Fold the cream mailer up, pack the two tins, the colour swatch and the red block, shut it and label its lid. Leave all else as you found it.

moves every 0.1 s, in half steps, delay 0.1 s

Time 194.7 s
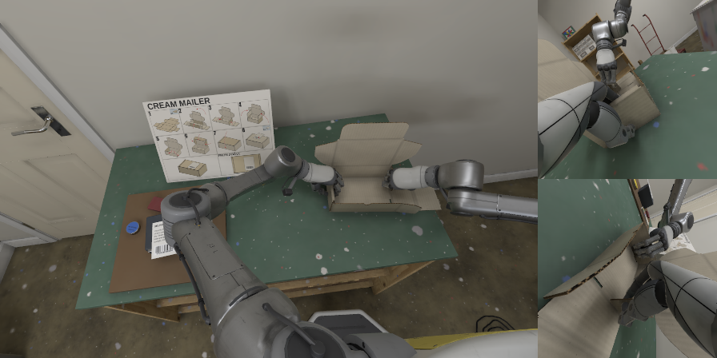C557 R590697369501586552400499503000t518540622i520554623m507548567r489546560e687636298 L537700363527596499404527502008t517458631i525434634m507432634r489429630e445628309

Rt502527486 Lt500484494i498513496m500505499r500502500
Rt502527486 Lt500483493i498513495m499505498
Rt502527486 Lt500482492i498514495m499506498r500502500
Rt502527486 Lt500481492i498515495m500506498r500502500
Rt502527486 Lt500480491m500506498r500502500
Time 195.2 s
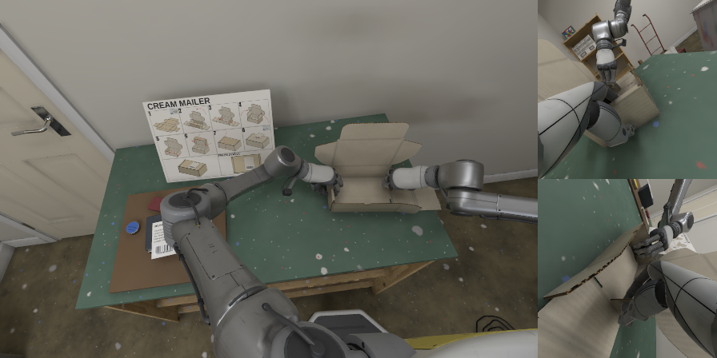C557 R590697369501586552400499504000t518540622i520554623m507548567r489546560e687636298 L536700363527596499404527502005t518456631i524436634m506434634r489432630e445628309

Rt502527486 Lt500479491i499515495m500506498r500503499
Rt502527486 L502502498501500490500t500477490i498516494m500507498
Rt502527486 L502504496501500476500t500476488i498517493m500507497
Rt502527486 L500506496501500470500t500474488i497518493m499508497
Rt502527486 L500510496500500466500t500473487m499507497
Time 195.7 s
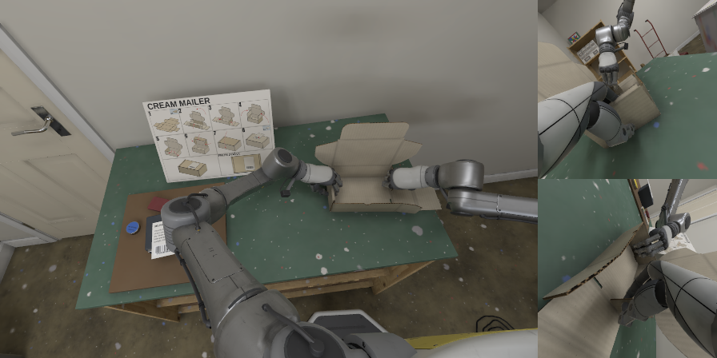C557 R590697369501585552400499504000t518540622i520553623m507548567r489546560e687636298 L537700363537593499407537502005t517458632i525437634m507437634r489434630e444635305

Rt502527486 L498516496501502470500t501472487i498516494m500505497r500501500
Rt502527486 L498520498499502476500t501472487m500505497
Rt502527486 L502522498500502484500t503471487i498519493m500507496r500502500
Rt502527486 L502524498501502492500t503472488
Rt502527486 L504526496500502498500t503472489i497519494r500503499
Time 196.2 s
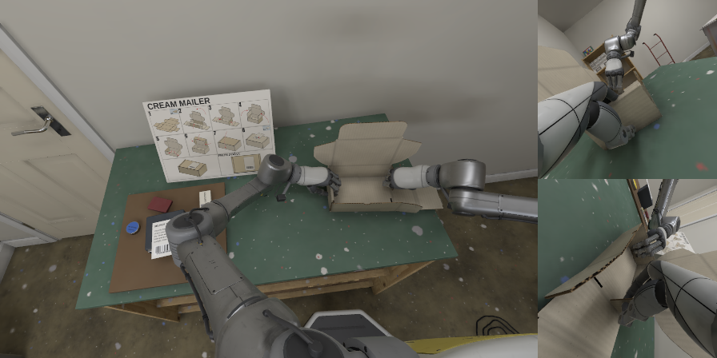C557 R590696369501585552400499503000t518540622i520553623m507548567r489546560e687636299 L537700363545589500411545501007t517459631i525436634m507436634r489434631e445639303

Rt502527486 L506526495500504502500t503473489m499507497r500503499
Rt502527486 L506528495500504502500t503473489
Rt502527486 L506530497500502502500t502474489
Rt502527486 L504530498500502500500t502474489
Rt502527486 Lt502475489
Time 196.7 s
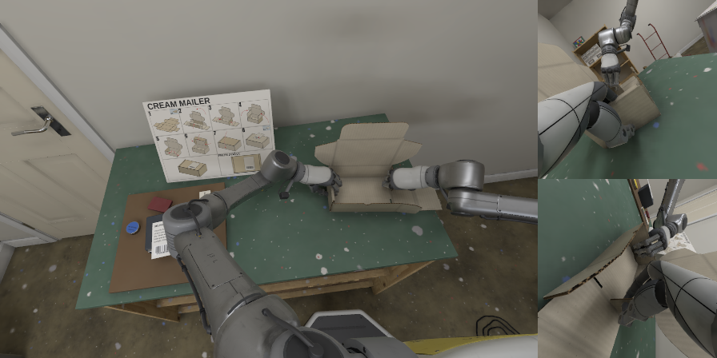C557 R590697369501585552400499504000t518540622i520553623m507548567r489546560e687636298 L537700363536593500407536502004t518457631i524438634m506437634r489435630e445634306

Rt502527486 Lt502475489
Rt502527486 Lt502475489
Rt502527486 Lt502476490
Rt502527486 L502530496t502480492i499514495m500505498
Rt502527486 L498532496t501483494i499512496m500504499r500501500
Rt502527486 Lt501485495i499511497m500503499
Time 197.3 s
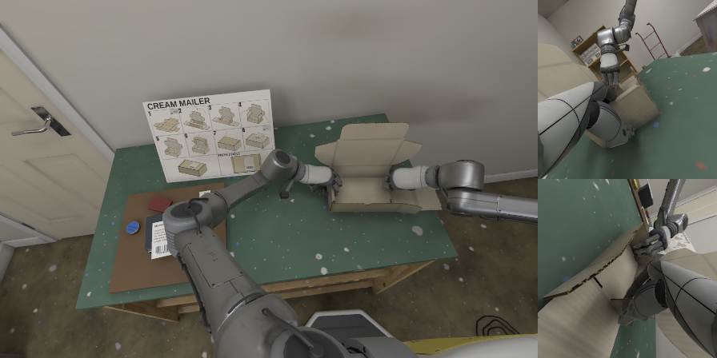C557 R590697369501585552400499504000t518540622i520554623m507548567r489546560e687636298 L537700363536593500407536502004t518457631i525437634m506437634r489435630e445634306

Rt502527486 Lt501487496i499510497
Rt502527486 Lt500488497
Rt502527486 Lt500489497i499510497m500503499
Rt502527486 Lt500489497
Rt502527486 Lt500489497
Rt502527486 Lt500490497i498509497
Rt502527486 L498532496t500490497
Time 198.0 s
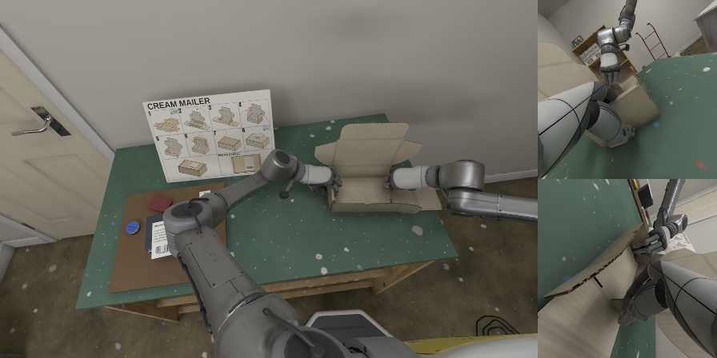C557 R590697369501585552400499504000t518540622i520554623m507548567r489546560e687636298 L537701363536593499407536502005t518457631i525436635m506436634r489434631e445634306

Rt502527486 L496534496500500498500t500490498
Rt502527486 Lt500490498m500503499
Rt502527486 L496532496500502498500t500491498i499510498r500501500
Rt502527486 Lt500491497
Rt502527486 Lt500491497
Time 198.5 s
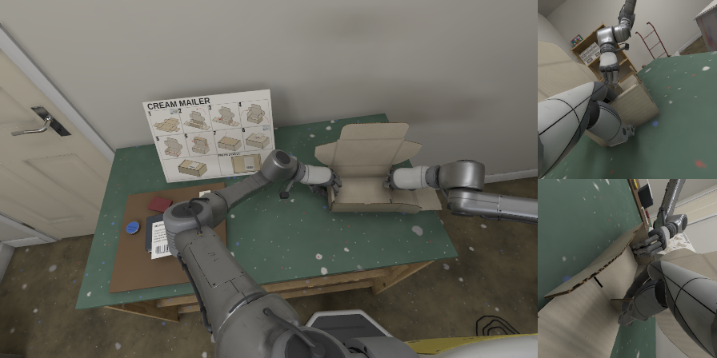C557 R590697369501585552400499504000t518540622i520554623m507548567r489546560e687636298 L537701363535594499406535502005t518457632i524435635m506436635r489434631e445634306

Rt502527486 Lt500491497
Rt502527486 Lt500491497
Rt502527486 Lt500491497
R500512504t502525488i504479485 L496530496t500492498i499509498m500503499
Rt501512496i502490494 L500512496t500496499i500504499m500501500r500501500
R500510504t500499500i500500501 L504488498499502494500t500499500i500501500m500499500r500499500
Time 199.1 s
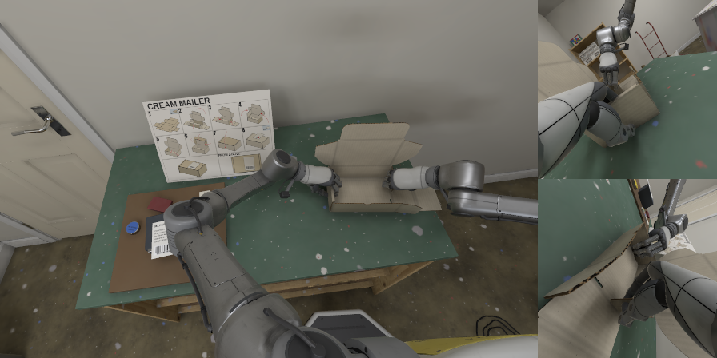C557 R590697369501585552400499504000t518540622i520554623m507548567r489546560e687637298 L537701363534594499406534502006t517457632i525435635m506436635r489434631e445633307

R500508504 L506476497500502498500t500500499i500499500
R502504498t500499500i500501500 L506468497501500512500t500499499i500498500m500499500r500498500
R501492490i500501500 L506458495502500520500t500499499m500499500
R502482486t500499500i500502500 L506448495502502522500t500500499i500498500m500498500r500497500
R500458480t499495500i499506500m500500502r500499502 L504436496500502522500t499505500i500494500m500494500r500494500
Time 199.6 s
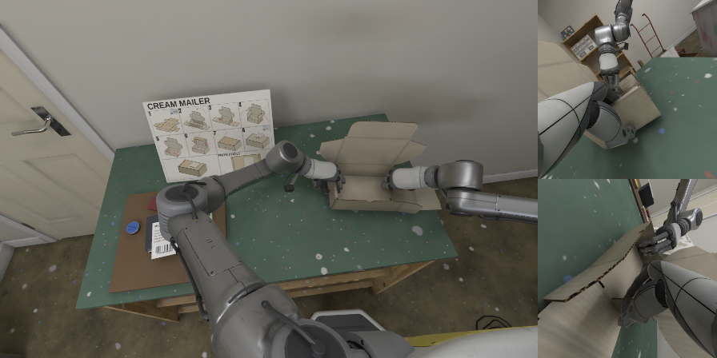C557 R591697368501586552400499504000t518538622i520556624m507548567r489546560e688636298 L538692363522598500402522503011t517460632i525433635m506433635r489431631e444620312

R499434476t498490500i498513499m500499506r500499505 L506426497500500522500t498512502i500491500m500490500r500491500
R503434472491498507500t498489500i498514499m500499506r500497507 L525434505504500520500t497516502i500489500m500488500r500490500
R507452469476494519500t498489500i498513500m500500506r500498507 L552454514508500515500t497515501i500490500m500489500r500491500
R510466467465490528500t499490500i499510500m500500506r500499506 L570482516509500513500t498510501i500493500
R512476464459490533500t498489503i499510500m500500506 L576508514511500513500r500497500
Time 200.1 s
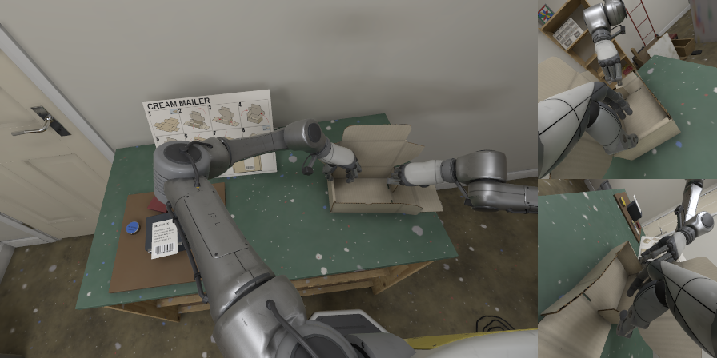C557 R591683360489592538401488501022t515523622i517575624m507548576r489543569e695620298 L547679366505600505400505503044t514479634i525419635m506418635r489418631e453600323

R512482466461492532500t498492504i499508500e514410517 L557532506509500509500
R511486471465494530500t499496503r500500501e507452507 L526548501t500501500
R504486465469492528500t500500499e507508487 L508560497
R503484451471492531500t501502498e514552460 L502570496
R510492441476492537500t501502497 L500570498
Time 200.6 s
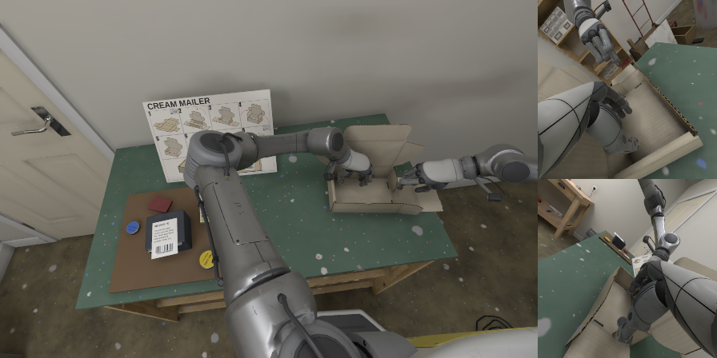C557 R593679351463592511407463501032t514516625i516582624m507548580r489543571e698610298 L555691367501600508400500503048t513481634i525417635m506417635r489417631e462604328

R515508434486494542500t501502498 L502554496
R515528436494498541500 L500534498
R510556461499500526500 L500528498
R501570488e478570480 L498524498
R496548500498500502500e482538500 L494526499
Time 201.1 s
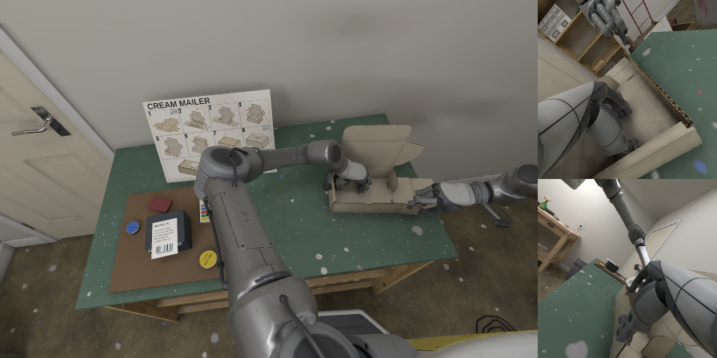C557 R595688337437578503422437502030t514519622i516582624m507548580r489543571e700634278 L556701367501600509400501503048t513482634i525419635m506417635r489417631e465614327

R498518504e492512505 Li500497501
Re496502504
L494526499500500502500t500499500
R499500506500500500500 Li500496501
R501500532 Li500496502
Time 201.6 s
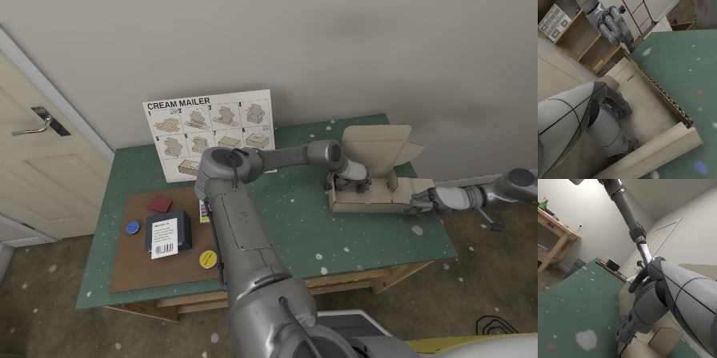C557 R595690337437578503422437502030t514519622i516582624m507548580r489543571e699636278 L556701367501600509400501503048t513482634i525419635m506417635r489417631e465614327

R502498558500502500500 Lt500498501
R491498569e473508545 Li500495502
R477500563e467508552
R457498551 Li500494501
R443498534
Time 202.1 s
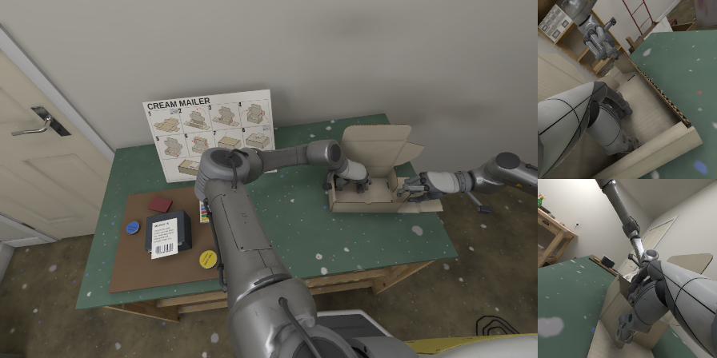C557 R592690352437577503423437503030t514519622i516582624m507548580r489543571e693639287 L556701367501600508400501503047t513481634i525419635m506417635r489417631e465614327

R433498517 Li500493501
R432498499e473506531 Lt500498500
R436498481e482500522 Li499493501
R447500472e489500511 Li499492501
R470500479
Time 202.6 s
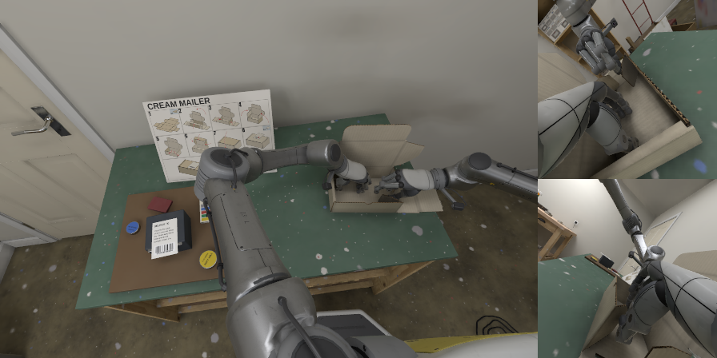C557 R574690352437578503422437503031t514518622i516582624m507548580r489543571e685641296 L556701367501600508400501503047t513481634i525419635m506417635r489417631e465614327

Lt500499499
hold
R502490502t500502499
R515454510500500498500 Lt500499500i499492501
R536424518499500494500
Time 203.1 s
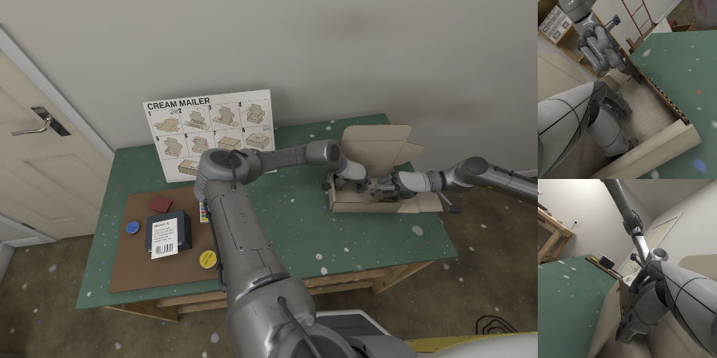C557 R574686352437578503422437503030t515519622i516582624m507548580r489543571e687638297 L556701367502600508400502504047t513481633i525418635m506417635r489417631e465615326

R565436523498500482500e542408514 Li499491501
R587464525499500472500t500499501
R599486525499500476500
R603502523498500484500e528466479 Lt500499501i500491501
R605516521499500490500e521486476
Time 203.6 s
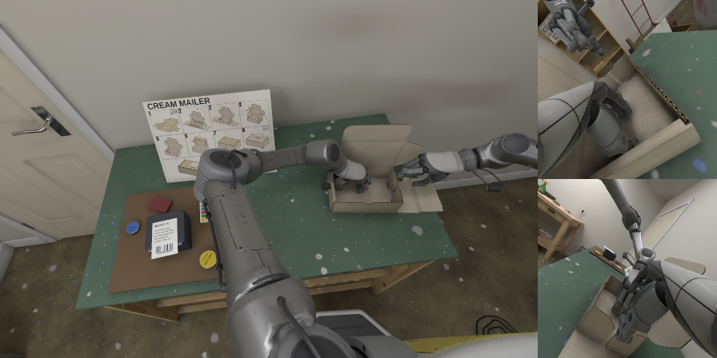C557 R595677357452587503413452503030t514519622i516582624m507548580r489543571e696620297 L556701367502600508400502504047t513481634i525418635m506417635r489417631e465615326

R603524521e517502472
R603532519498500496500e512508477
R594542516498500498500e504516483 Li500491501
R576566510501500506500e493544487 Lt500500501
R553590504500498514500e477570492 Li500490501
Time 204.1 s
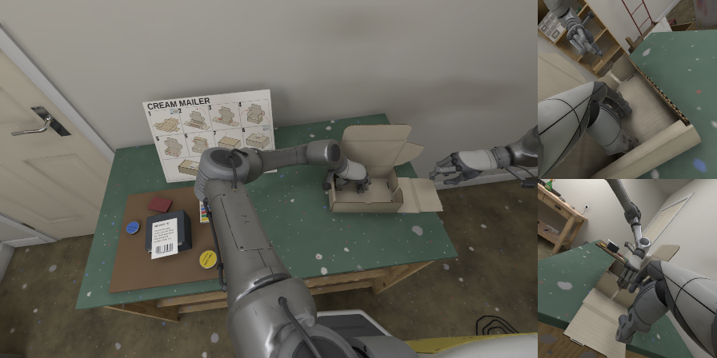C557 R623685362454589503411454504030t514519622i516582624m507548580r489543571e700620290 L556701367501600509400501504047t513480634i525418635m506417635r489417631e465614327

R524604501499500512500e464580502 Lt500501500
R502600502501500508500e459572509
R494562499500500504500 Li499490502
hold
Li499489501
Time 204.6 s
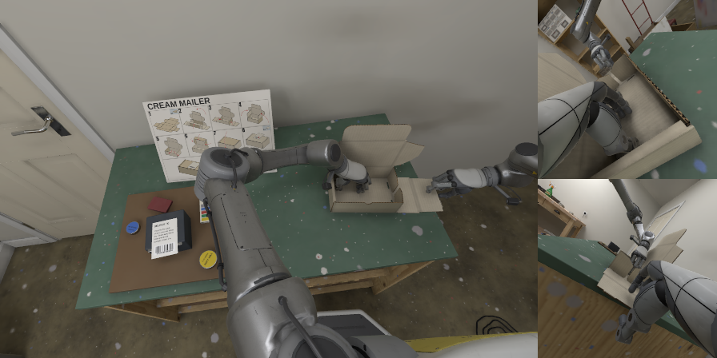C557 R627706362446584503416446503030t514519622i516582624m507548580r489543571e693637289 L556701367502600508400501504047t513481634i525419635m506417635r489417631e465614327

R498500500 Li500488501
hold
hold
R498500502
R498502504 Li500488501
Lt500501500
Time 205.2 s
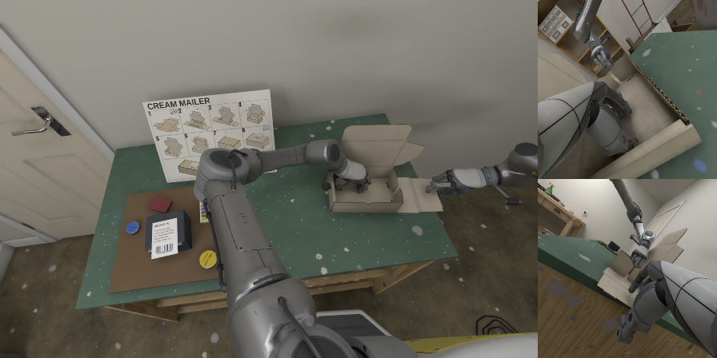C557 R627706362447585503416447503030t514519622i516582624m507548580r489543571e693637290 L556701367502600508400502504047t513481634i525418635m506417635r489417631e465615326

Li500487501
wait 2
R492500501
R480500500
R472498501 Li500486501
R470498503 Lt500502501
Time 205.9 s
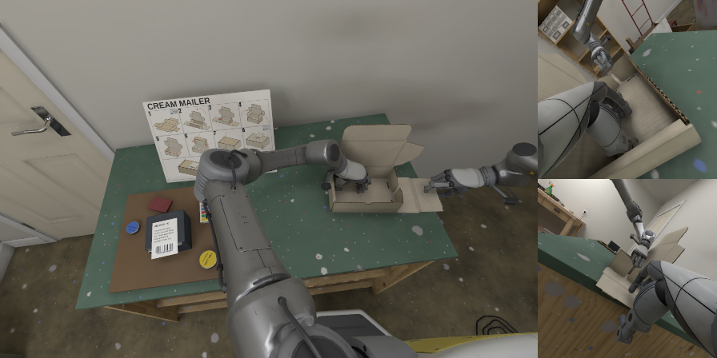C557 R624706362447585503416447503030t514519622i516582624m507548580r489543571e692638290 L556701367502600508400502504047t513481634i525418635m506417635r489417631e465615326

R468478503499500492500
R468446501500500478500e522438518
R464426500499500472500e527412525
R454424499499500472500e518412532
R442436500499500476500 Li500485500
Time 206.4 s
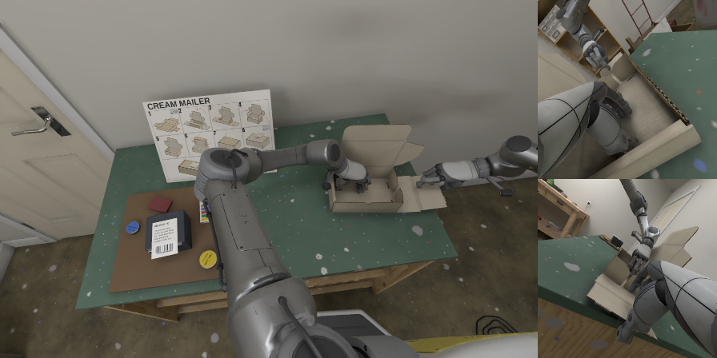C557 R615695363461592502408461504031t514518622i516582624m507548580r489543571e696622295 L556701367502600508400501504047t513480634i525418636m506417635r489417631e465615326

R432446503500500480500
R424458504501500488500t500503500
R420466503499500494500
R420470503t501504499e469482544 Lt499503500
R422470503
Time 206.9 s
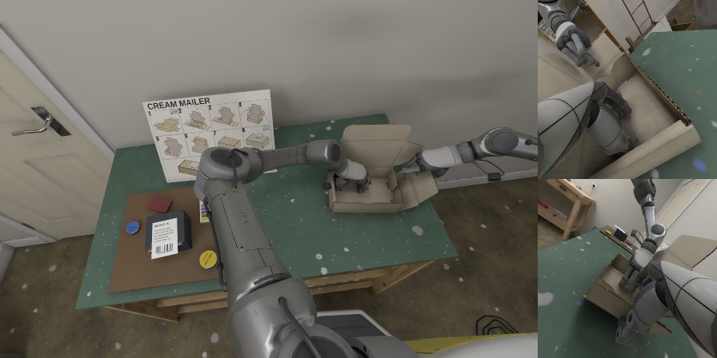C557 R599683363473596501404473504031t514517623i516582624m507548580r489543571e692613304 L556701367501600509400501503047t514480634i525416635m506417635r489417631e465614327

R472472499 Lt499504500
R546474493 Li500488501
R598476491
R612478490500500502500e550476442
R610478490e542472447 Lt499505501i501489502
